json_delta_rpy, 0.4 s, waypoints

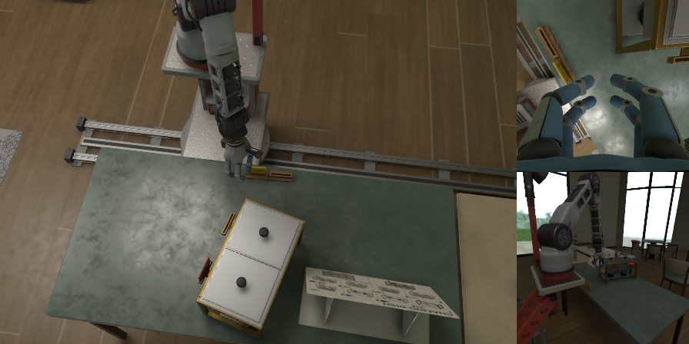R 555 202 202, 18 9 -98, 94 -30 15, 22, tips 18 -19 147, 18 19 147, -18 19 146, -18 -19 146. Base. Camera 1263 372 1607, -45 -7 -89, -15 99 0

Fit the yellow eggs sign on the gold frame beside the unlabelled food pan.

{"arm": {"position": {"x": -93.9, "y": 40.3, "z": -72.6}, "rotation": {"roll": 4.3, "pitch": 7.3, "yaw": 19.9}, "thumb": {"thumb_x": 0.0, "thumb_y": -0.1, "thumb_z": 0.0}, "index": {"index_x": 0.0, "index_y": 0.1, "index_z": 0.0}, "middle": {"middle_x": 0.0, "middle_y": -0.2, "middle_z": -0.1}, "ring": {"ring_x": 0.0, "ring_y": -0.1, "ring_z": 0.0}}, "base": {"forward": 0.0, "left": 0.1, "turn_left": 0.0}}
